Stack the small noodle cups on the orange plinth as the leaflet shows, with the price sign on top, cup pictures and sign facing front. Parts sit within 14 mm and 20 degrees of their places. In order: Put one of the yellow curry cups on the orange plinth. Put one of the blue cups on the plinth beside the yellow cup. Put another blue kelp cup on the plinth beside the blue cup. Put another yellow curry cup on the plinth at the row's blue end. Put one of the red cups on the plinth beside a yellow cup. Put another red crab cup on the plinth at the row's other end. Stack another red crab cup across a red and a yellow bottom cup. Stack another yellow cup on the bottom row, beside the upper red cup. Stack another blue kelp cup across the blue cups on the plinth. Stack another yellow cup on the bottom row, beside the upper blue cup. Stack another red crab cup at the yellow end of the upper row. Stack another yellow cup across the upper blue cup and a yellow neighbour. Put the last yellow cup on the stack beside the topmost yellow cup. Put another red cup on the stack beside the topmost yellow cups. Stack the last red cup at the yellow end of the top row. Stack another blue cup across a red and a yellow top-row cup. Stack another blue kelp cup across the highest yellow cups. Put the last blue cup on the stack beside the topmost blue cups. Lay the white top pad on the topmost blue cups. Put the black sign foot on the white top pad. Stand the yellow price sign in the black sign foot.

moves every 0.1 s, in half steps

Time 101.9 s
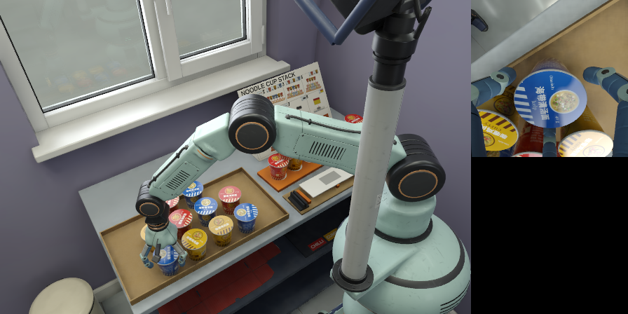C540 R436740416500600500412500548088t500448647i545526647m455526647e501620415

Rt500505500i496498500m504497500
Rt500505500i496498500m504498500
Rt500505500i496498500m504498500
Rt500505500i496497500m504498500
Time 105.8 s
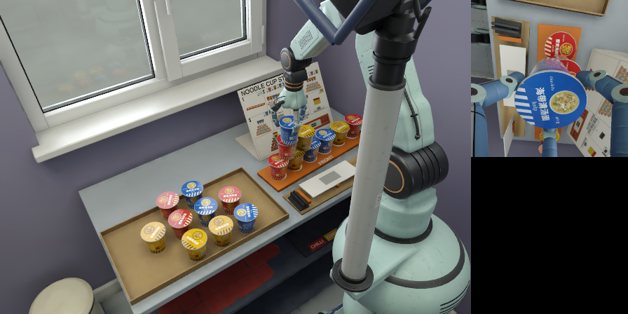C540 R540693515499600499484501599068t500459646i538522646m464521646e567572457

R592498592503520497500
R589500589500520497500
R583504582502516499500
R571510571502512499500
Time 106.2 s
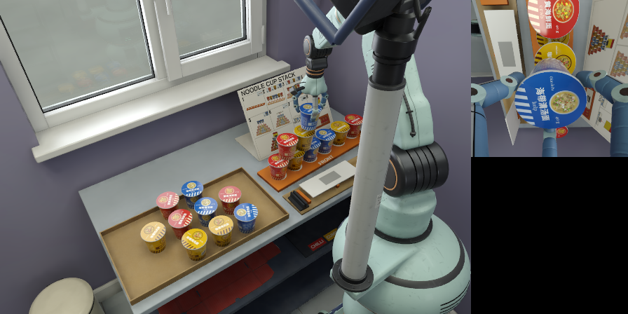C540 R559693535499600499498501600068t500459646i538522646m464521646e575578467

R559518558502510499500
R548530548502508499500
R531544532
R517554517
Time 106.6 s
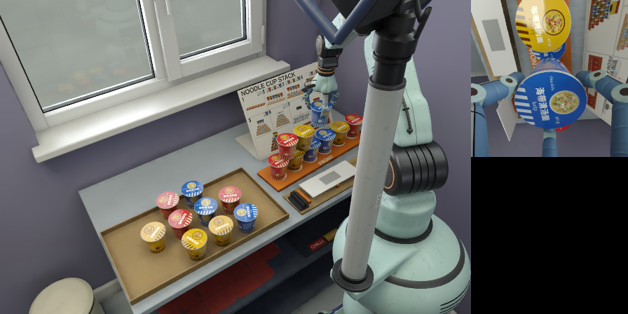C540 R570700545500600499503501600068t500459646i538522646m464521646e579585476

R507556508
R501550502
R500528500
R500508500
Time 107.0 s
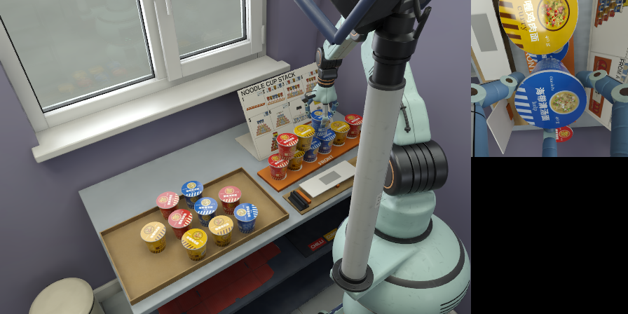C540 R571710546500600500503500600068t500459646i538522646m464521646e579591480

hold
hold
R500518500
R499536498
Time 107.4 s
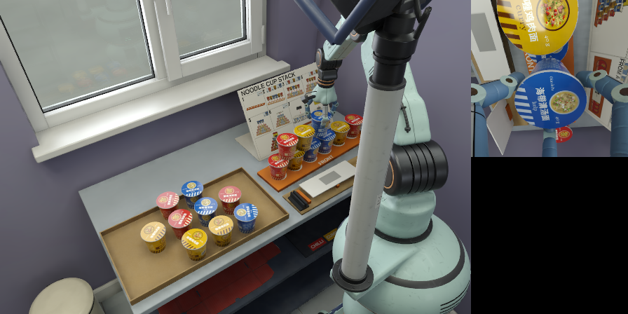C540 R571711546500600500503500600068t500459646i538522646m464521646e579591481

R499536498
R500524500
R500518500
R500512500t500510498i488490497m512492497
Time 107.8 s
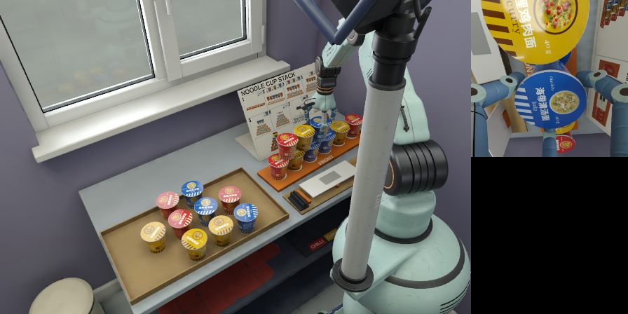C540 R571718546500600500503500600068t500459646i538522646m464521646e578595483

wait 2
Rt500508499i491493498m509494498
Rt500503500i497498500m503498500
Rt500499500i501501500m499501500
Rt500497500i502502500m497502500
Rt500495500i504502500m496503500
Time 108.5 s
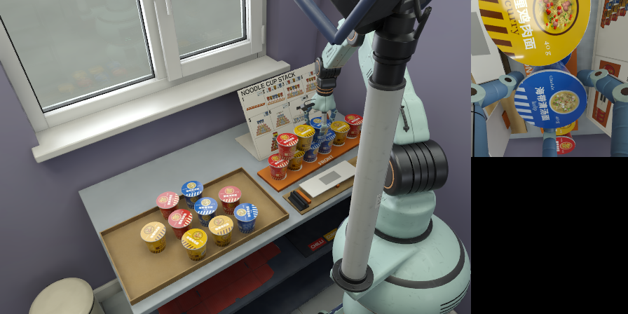C540 R571718546500600500503500600072t500456647i540522647m463522646e578595484

Rt500488500i509506500m489506500
Rt500491500i507505500m492505500
Ri504503500m494503500
hold
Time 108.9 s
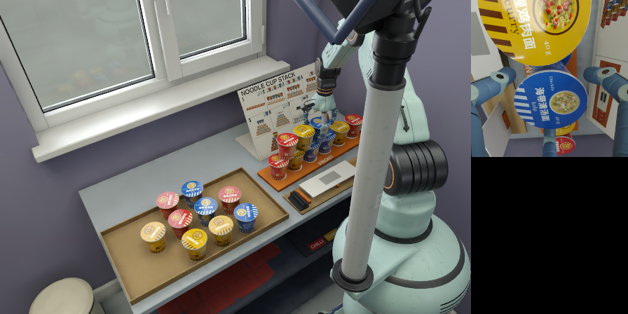C540 R571718546500600500503500600091t500446647i547527647m454527647e578595484

hold
R500496500
R500478500
R496458495
R484454485
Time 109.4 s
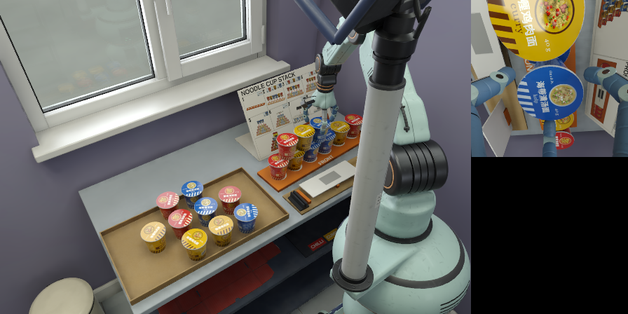C540 R570714545500600500503500600091t500446647i547527647m454527647e578592481

R471460470500496500500
R456470456500494500500
R445480444500492500500
R433490433500488500500
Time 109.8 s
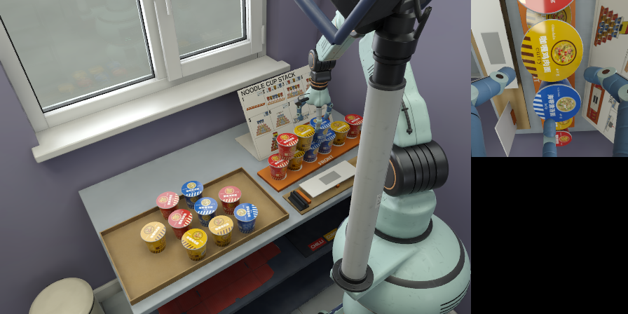C540 R562707536500600501499499600091t500446647i547527647m454527647e574584474

R423496421498484501500
R418498415497482500500
R415500415497482500500
R413502414498480501500
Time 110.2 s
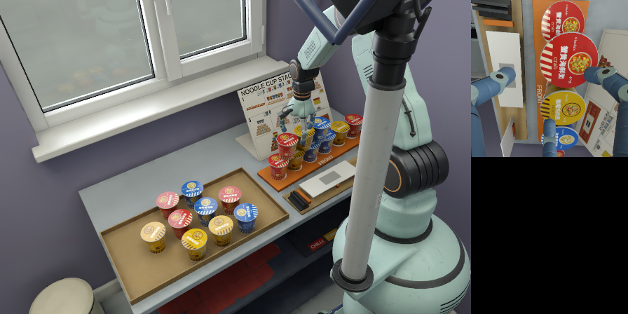C540 R544706518500600500486500599091t500446647i547527647m454527647e566578464

R414502411498478501500
R415504412498476501500
R413508414498476501500
R413514414498476501500
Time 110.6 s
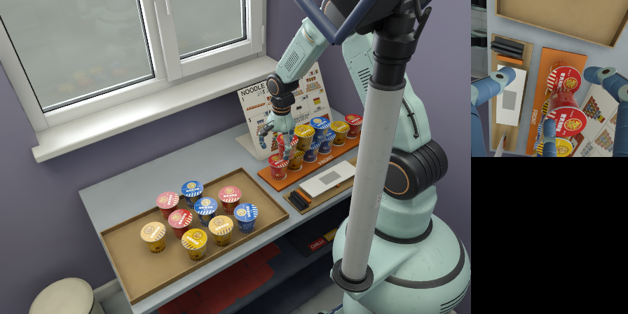C540 R525707498500600500469500595091t500446647i547527647m454527647e556576455

R415518412498476501500
R415522412498476501500
R415524415498476501500
R415526415498476501500
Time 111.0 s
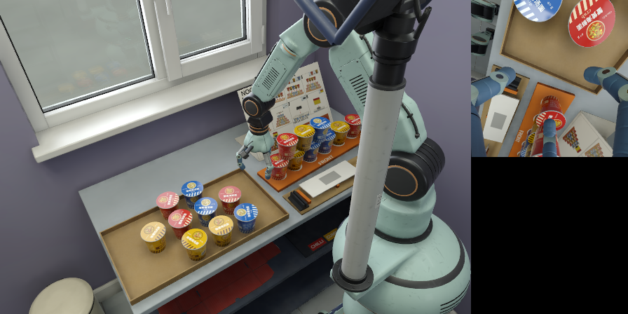C540 R506712479501600500452500588091t500446647i547527647m454527647e545578448

R413528414498476501500
R413528414498476501500
R415526415498478501500
R416526417500480503500
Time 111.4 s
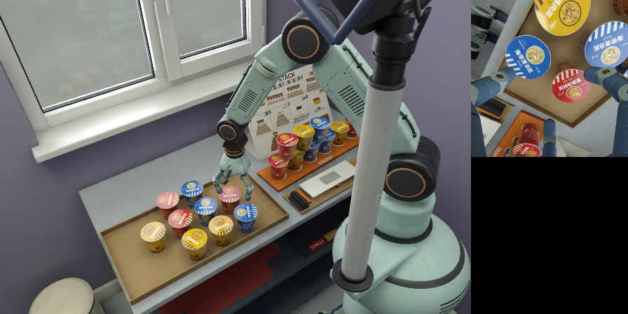C540 R488717460501600500437500578091t500446647i547527647m454527647e532583440

R415528415500480503500
R415528415498480501500
R416526417498482501500
R423524421498486501500
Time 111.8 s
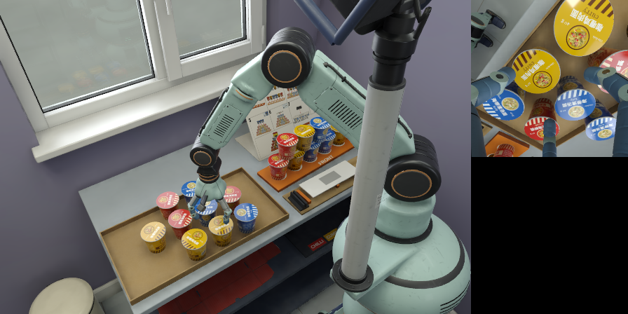C540 R469723441501600501426500568091t500446647i547527647m454527647e520591430

R431522430498490501500
R448516447498492501500
R464512465
R481506482
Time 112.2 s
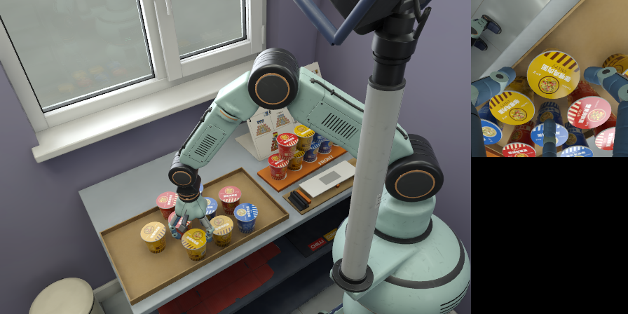C540 R457727429501600500422500563091t500446647i547527647m454527647e513598423

hold
hold
hold
R500522500500498500500
